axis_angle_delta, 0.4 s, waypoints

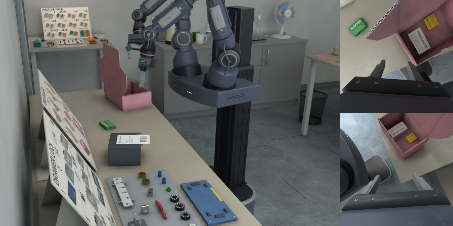R 278 -293 181, 23 40 -89, 87 -50 0, 90. L 433 57 146, 15 -6 -99, -63 -78 -5, 61. Base. Camera 1228 1613 659, -48 -80 -35, -86 51 1

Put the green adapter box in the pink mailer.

right position: 0.0 0.0 0.0; rotation: -0.32 -0.34 -0.88 0.7
left position: 2.4 6.9 -0.1; rotation: 0.13 0.14 -0.98 17.1; gripper: 6.5
base: 0.0 0.0 0.0
